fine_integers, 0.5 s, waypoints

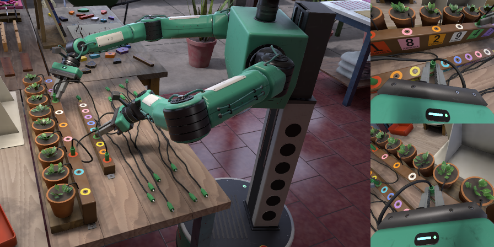R 802 1 101, 32 68 -66, 91 -42 1, 12. L 619 180 60, 79 -7 -61, -9 -100 0, 13. Camera 465 1272 803, -11 -84 -54, -99 8 8
80213,66,10064,-21159,-13625,-9685,1244,61896,18042,6008,27798,-1180,13717,1267

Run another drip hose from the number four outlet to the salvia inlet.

80148,138,8154,-21364,-13715,-9367,37,61784,18025,3833,28114,-1128,13133,40
